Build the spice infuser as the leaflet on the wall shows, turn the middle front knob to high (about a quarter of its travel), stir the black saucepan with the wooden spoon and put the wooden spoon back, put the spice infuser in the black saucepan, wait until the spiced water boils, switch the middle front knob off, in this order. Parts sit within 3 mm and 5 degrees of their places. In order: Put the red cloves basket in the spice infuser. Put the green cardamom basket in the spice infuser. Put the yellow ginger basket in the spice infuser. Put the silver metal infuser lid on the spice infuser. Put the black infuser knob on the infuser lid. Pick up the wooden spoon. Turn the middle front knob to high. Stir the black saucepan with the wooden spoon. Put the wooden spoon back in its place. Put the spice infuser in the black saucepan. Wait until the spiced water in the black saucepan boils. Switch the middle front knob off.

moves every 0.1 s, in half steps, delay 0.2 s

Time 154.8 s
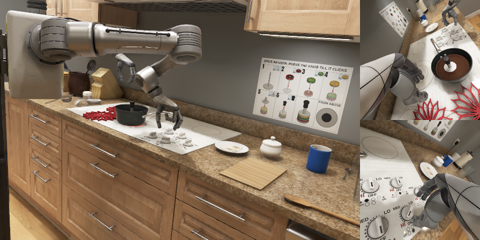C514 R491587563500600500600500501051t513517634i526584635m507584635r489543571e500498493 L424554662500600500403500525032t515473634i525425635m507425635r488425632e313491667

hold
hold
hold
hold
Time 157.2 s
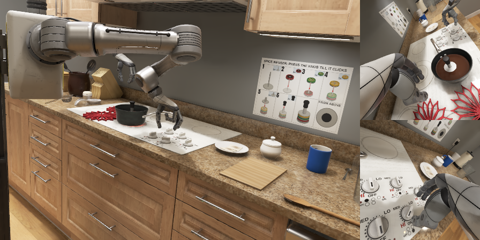C514 R491587563500600500600500501051t513517634i526584635m507584635r489543571e500498493 L424554662500600500403500525032t515473634i525425635m507425635r488425632e313491667

hold
hold
hold
hold
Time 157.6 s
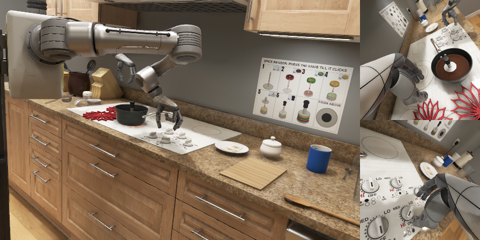C514 R491587563500600500600500501051t513517634i526584635m507584635r489543571e500498493 L424554662500600500403500525032t515473634i525425635m507425635r488425632e313491667

hold
hold
hold
hold
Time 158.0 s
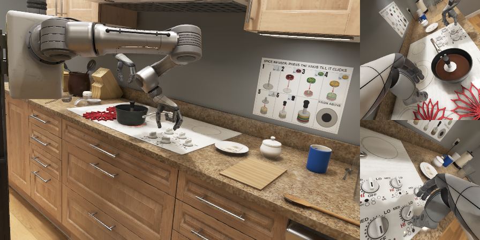C514 R491587563500600500600500501051t513517634i526584635m507584635r489543571e500498493 L424554662500600500403500525032t515473634i525425635m507425635r488425632e313491667

hold
hold
hold
hold
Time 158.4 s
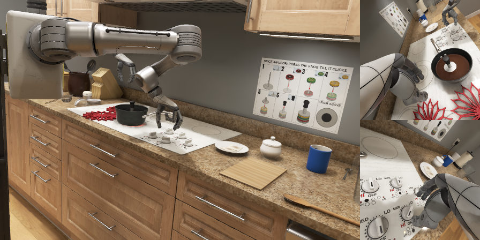C514 R491587563500600500600500501051t513517634i526584635m507584635r489543571e500498493 L424554662500600500403500525032t515473634i525425635m507425635r488425632e313491667

hold
hold
hold
hold
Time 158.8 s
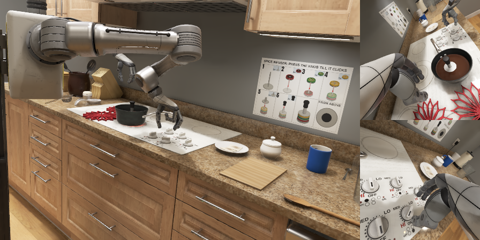C514 R491587563500600500600500501051t513517634i526584635m507584635r489543571e500498493 L424554662500600500403500525032t515473634i525425635m507425635r488425632e313491667

hold
hold
hold
hold
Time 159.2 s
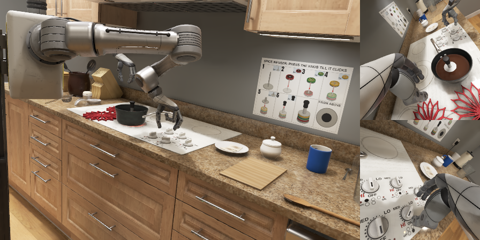C514 R491587563500600500600500501051t513517634i526584635m507584635r489543571e500498493 L424554662500600500403500525032t515473634i525425635m507425635r488425632e313491667

hold
hold
hold
hold
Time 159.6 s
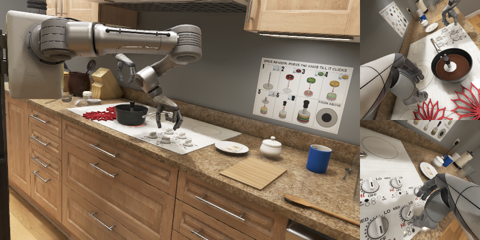C514 R491587563500600500600500501051t513517634i526584635m507584635r489543571e500498493 L424554662500600500403500525032t515473634i525425635m507425635r488425632e313491667

hold
hold
hold
hold
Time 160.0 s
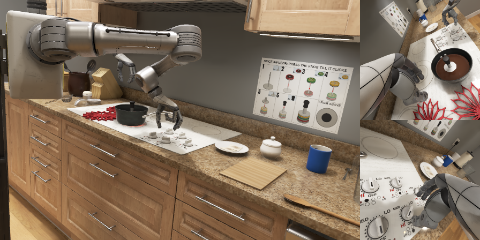C514 R491587563500600500600500501051t513517634i526584635m507584635r489543571e500498493 L424554662500600500403500525032t515473634i525425635m507425635r488425632e313491667

hold
hold
hold
hold
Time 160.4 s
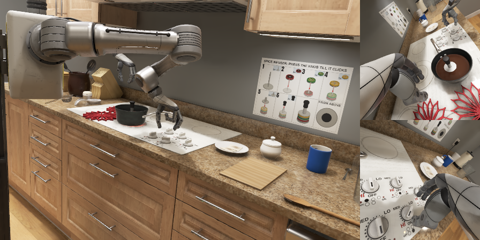C514 R491587563500600500600500501051t513517634i526584635m507584635r489543571e500498493 L424554662500600500403500525032t515473634i525425635m507425635r488425632e313491667

hold
hold
hold
hold
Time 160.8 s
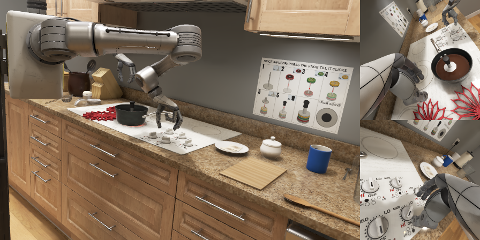C514 R491587563500600500600500501051t513517634i526584635m507584635r489543571e500498493 L424554662500600500403500525032t515473634i525425635m507425635r488425632e313491667

hold
hold
hold
hold
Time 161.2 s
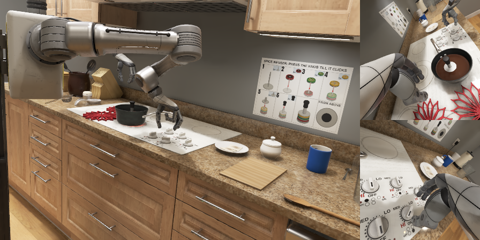C514 R491587563500600500600500501051t513517634i526584635m507584635r489543571e500498493 L424554662500600500403500525032t515473634i525425635m507425635r488425632e313491667

hold
hold
hold
hold
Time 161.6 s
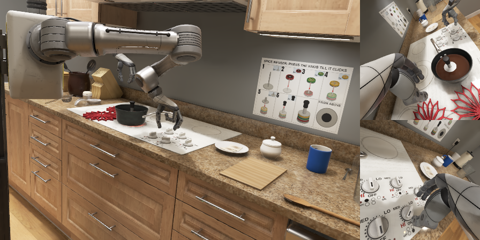C514 R491587563500600500600500501051t513517634i526584635m507584635r489543571e500498493 L424554662500600500403500525032t515473634i525425635m507425635r488425632e313491667

hold
hold
hold
hold
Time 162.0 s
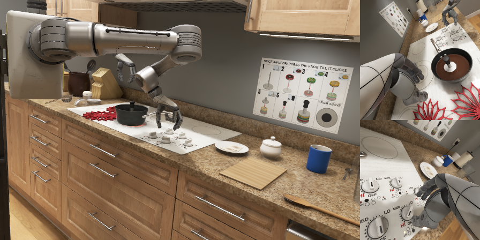C514 R491587563500600500600500501051t513517634i526584635m507584635r489543571e500498493 L424554662500600500403500525032t515473634i525425635m507425635r488425632e313491667

hold
hold
hold
hold
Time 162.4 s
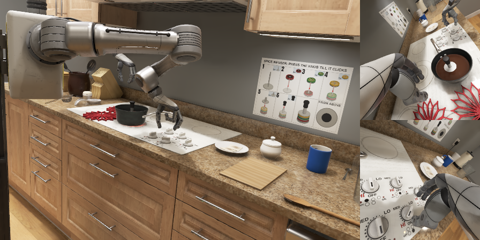C514 R491587563500600500600500501051t513517634i526584635m507584635r489543571e500498493 L424554662500600500403500525032t515473634i525425635m507425635r488425632e313491667

hold
hold
hold
hold
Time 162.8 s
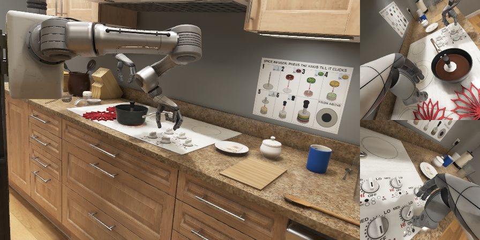C514 R491587563500600500600500501051t513517634i526584635m507584635r489543571e500498493 L424554662500600500403500525032t515473634i525425635m507425635r488425632e313491667

hold
hold
hold
hold
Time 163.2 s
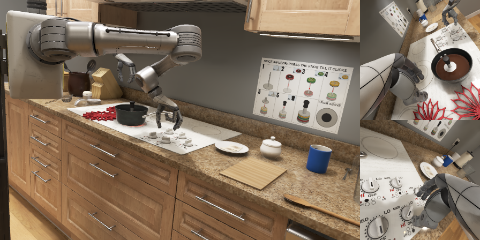C514 R491587563500600500600500501051t513517634i526584635m507584635r489543571e500498493 L424554662500600500403500525032t515473634i525425635m507425635r488425632e313491667

hold
hold
hold
hold
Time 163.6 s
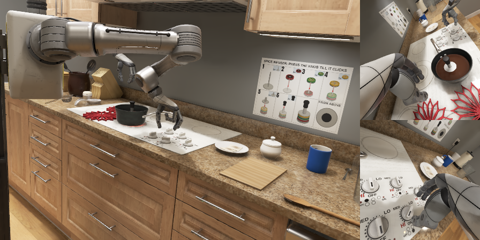C514 R491587563500600500600500501051t513517634i526584635m507584635r489543571e500498493 L424554662500600500403500525032t515473634i525425635m507425635r488425632e313491667

hold
hold
hold
hold
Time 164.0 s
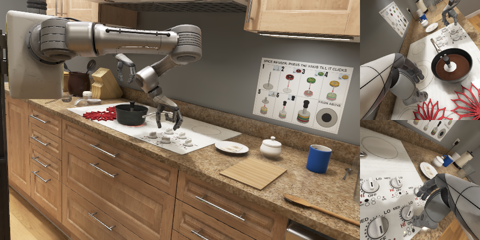C514 R491587563500600500600500501051t513517634i526584635m507584635r489543571e500498493 L424554662500600500403500525032t515473634i525425635m507425635r488425632e313491667

hold
hold
hold
hold
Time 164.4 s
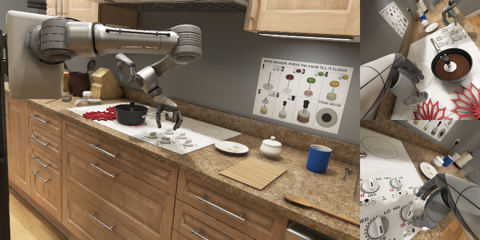C514 R491587563500600500600500501051t513517634i526584635m507584635r489543571e500498493 L424554662500600500403500525032t515473634i525425635m507425635r488425632e313491667

hold
hold
hold
hold
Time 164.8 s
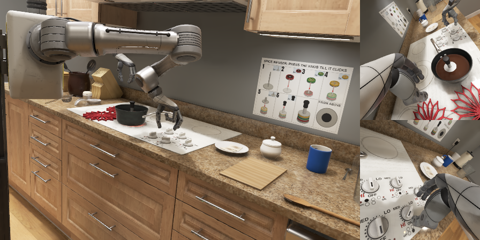C514 R491587563500600500600500501051t513517634i526584635m507584635r489543571e500498493 L424554662500600500403500525032t515473634i525425635m507425635r488425632e313491667

hold
hold
hold
hold
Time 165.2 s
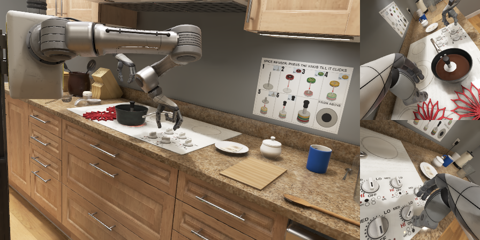C514 R491587563500600500600500501051t513517634i526584635m507584635r489543571e500498493 L424554662500600500403500525032t515473634i525425635m507425635r488425632e313491667

hold
hold
hold
hold
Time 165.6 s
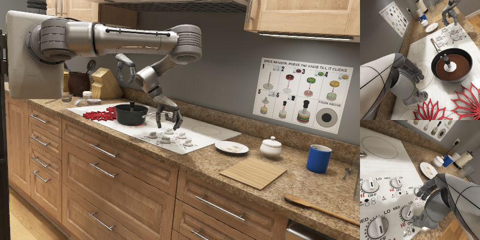C514 R491587563500600500600500501051t513517634i526584635m507584635r489543571e500498493 L424554662500600500403500525032t515473634i525425635m507425635r488425632e313491667

hold
hold
hold
hold
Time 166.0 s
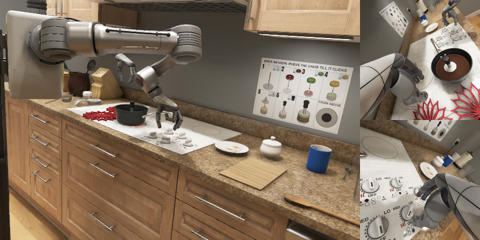C514 R491587563500600500600500501051t513517634i526584635m507584635r489543571e500498493 L424554662500600500403500525032t515473634i525425635m507425635r488425632e313491667

hold
hold
hold
hold
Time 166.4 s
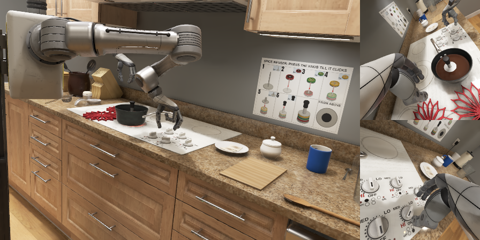C514 R491587563500600500600500501051t513517634i526584635m507584635r489543571e500498493 L424554662500600500403500525032t515473634i525425635m507425635r488425632e313491667

hold
hold
hold
hold
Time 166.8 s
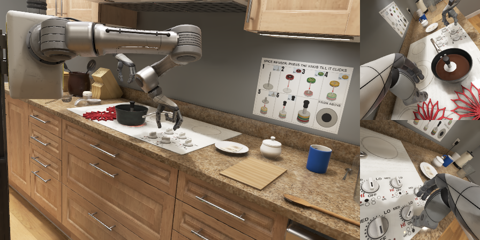C514 R491587563500600500600500501051t513517634i526584635m507584635r489543571e500498493 L424554662500600500403500525032t515473634i525425635m507425635r488425632e313491667

hold
hold
hold
hold
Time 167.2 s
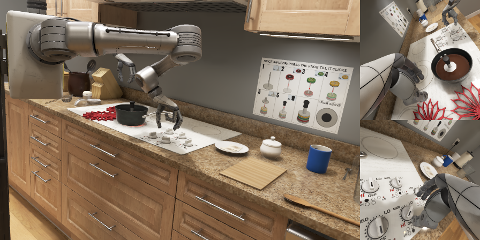C514 R491587563500600500600500501051t513517634i526584635m507584635r489543571e500498493 L424554662500600500403500525032t515473634i525425635m507425635r488425632e313491667

hold
hold
hold
hold
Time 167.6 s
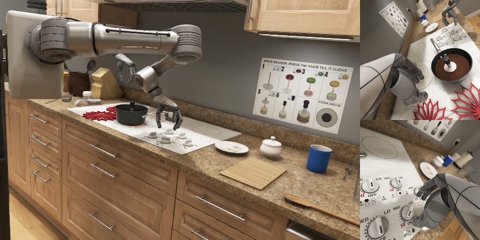C514 R491587563500600500600500501051t513517634i526584635m507584635r489543571e500498493 L424554662500600500403500525032t515473634i525425635m507425635r488425632e313491667

hold
hold
hold
hold
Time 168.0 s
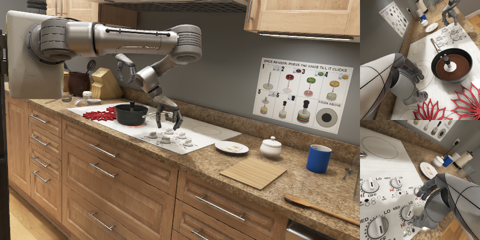C514 R491587563500600500600500501051t513517634i526584635m507584635r489543571e500498493 L424554662500600500403500525032t515473634i525425635m507425635r488425632e313491667

hold
hold
hold
hold
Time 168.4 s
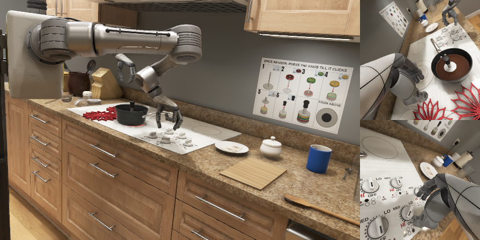C514 R491587563500600500600500501051t513517634i526584635m507584635r489543571e500498493 L424554662500600500403500525032t515473634i525425635m507425635r488425632e313491667

hold
hold
hold
hold
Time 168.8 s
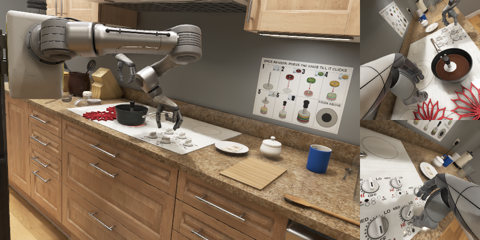C514 R491587563500600500600500501051t513517634i526584635m507584635r489543571e500498493 L424554662500600500403500525032t515473634i525425635m507425635r488425632e313491667

hold
hold
hold
hold
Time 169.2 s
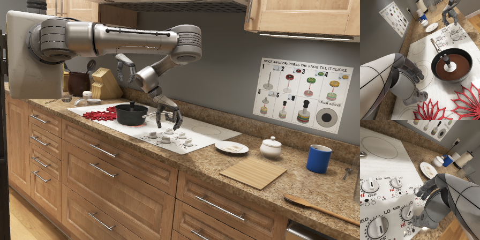C514 R491587563500600500600500501051t513517634i526584635m507584635r489543571e500498493 L424554662500600500403500525032t515473634i525425635m507425635r488425632e313491667

hold
hold
hold
hold
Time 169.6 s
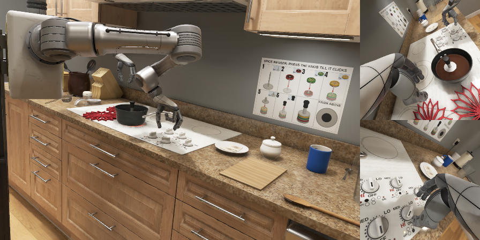C514 R491587563500600500600500501051t513517634i526584635m507584635r489543571e500498493 L424554662500600500403500525032t515473634i525425635m507425635r488425632e313491667

hold
hold
hold
hold
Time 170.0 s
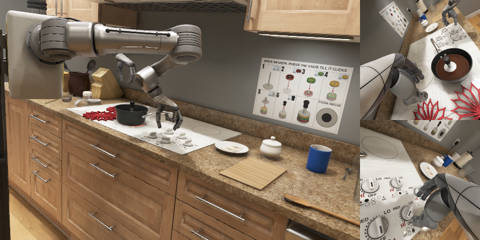C514 R491587563500600500600500501051t513517634i526584635m507584635r489543571e500498493 L424554662500600500403500525032t515473634i525425635m507425635r488425632e313491667

hold
hold
hold
hold
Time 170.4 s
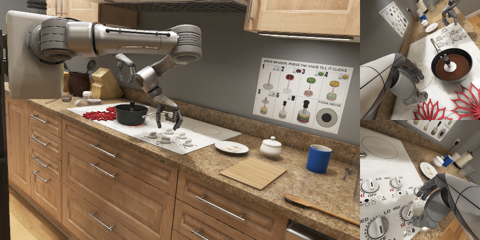C514 R491587563500600500600500501051t513517634i526584635m507584635r489543571e500498493 L424554662500600500403500525032t515473634i525425635m507425635r488425632e313491667

hold
hold
hold
hold
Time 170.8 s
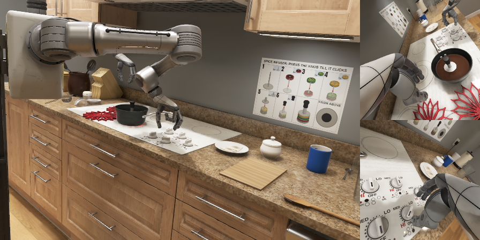C514 R491587563500600500600500501051t513517634i526584635m507584635r489543571e500498493 L424554662500600500403500525032t515473634i525425635m507425635r488425632e313491667

hold
hold
hold
hold
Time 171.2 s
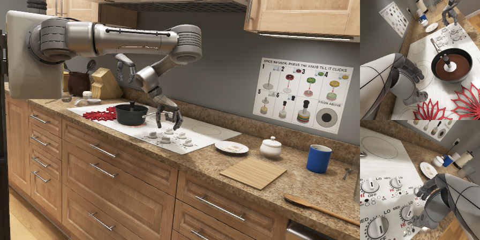C514 R491587563500600500600500501051t513517634i526584635m507584635r489543571e500498493 L424554662500600500403500525032t515473634i525425635m507425635r488425632e313491667

hold
hold
hold
hold
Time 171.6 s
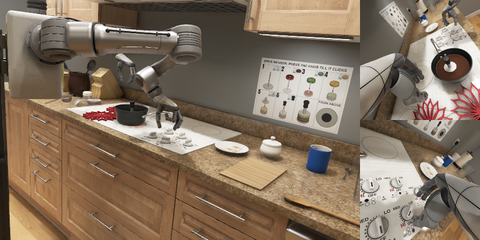C514 R491587563500600500600500501051t513517634i526584635m507584635r489543571e500498493 L424554662500600500403500525032t515473634i525425635m507425635r488425632e313491667

hold
hold
hold
hold
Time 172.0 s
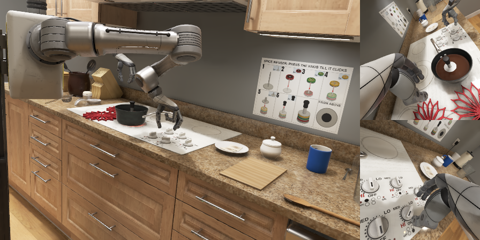C514 R491587563500600500600500501051t513517634i526584635m507584635r489543571e500498493 L424554662500600500403500525032t515473634i525425635m507425635r488425632e313491667

hold
hold
hold
hold
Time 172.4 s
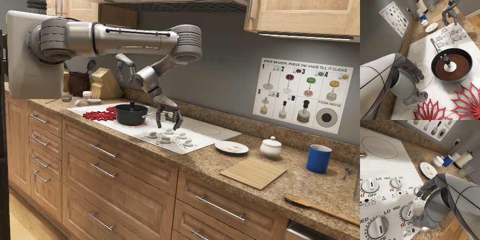C514 R491587563500600500600500501051t513517634i526584635m507584635r489543571e500498493 L424554662500600500403500525032t515473634i525425635m507425635r488425632e313491667

hold
hold
hold
hold
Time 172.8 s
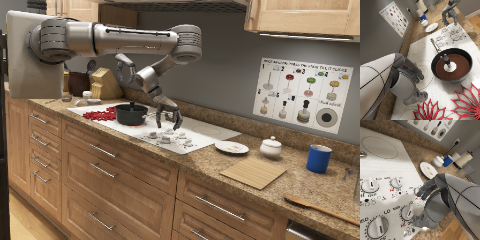C514 R491587563500600500600500501051t513517634i526584635m507584635r489543571e500498493 L424554662500600500403500525032t515473634i525425635m507425635r488425632e313491667

hold
hold
hold
hold
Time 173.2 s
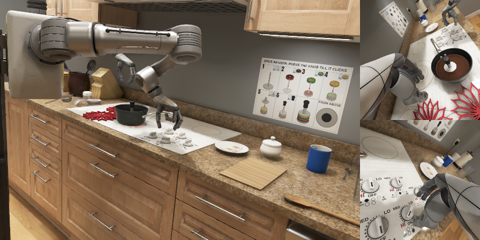C514 R491587563500600500600500501051t513517634i526584635m507584635r489543571e500498493 L424554662500600500403500525032t515473634i525425635m507425635r488425632e313491667

hold
hold
hold
hold
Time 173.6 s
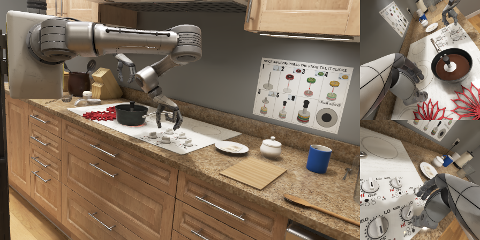C514 R491587563500600500600500501051t513517634i526584635m507584635r489543571e500498493 L424554662500600500403500525032t515473634i525425635m507425635r488425632e313491667

hold
hold
hold
hold
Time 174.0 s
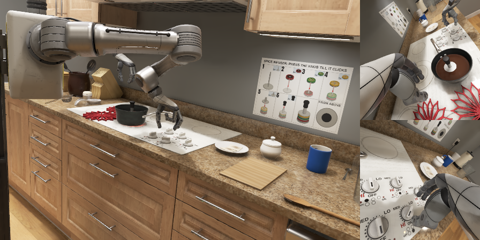C514 R491587563500600500600500501051t513517634i526584635m507584635r489543571e500498493 L424554662500600500403500525032t515473634i525425635m507425635r488425632e313491667

hold
hold
hold
hold
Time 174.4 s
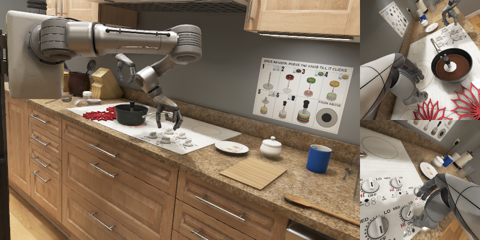C514 R491587563500600500600500501051t513517634i526584635m507584635r489543571e500498493 L424554662500600500403500525032t515473634i525425635m507425635r488425632e313491667

hold
hold
hold
hold
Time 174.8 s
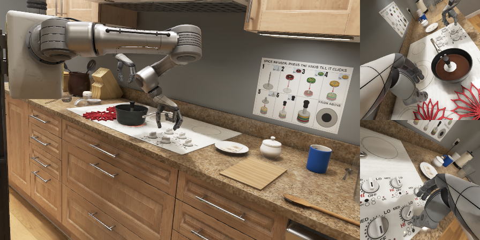C514 R491587563500600500600500501051t513517634i526584635m507584635r489543571e500498493 L424554662500600500403500525032t515473634i525425635m507425635r488425632e313491667

hold
hold
hold
hold
